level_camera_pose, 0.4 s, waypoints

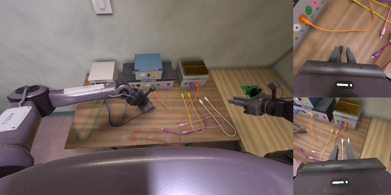R 433 490 287, -34 70 63, 88 0 48, 24. L 32 631 333, 43 87 25, 50 -1 -86, 27. Base. Camera 1477, 0 85 53, 100 0 0
R608622322466570563588500548024 L508658333543587525550499414027 B500500500

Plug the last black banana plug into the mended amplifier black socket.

R607623322466570563588500547024 L509670334544587524548499412027
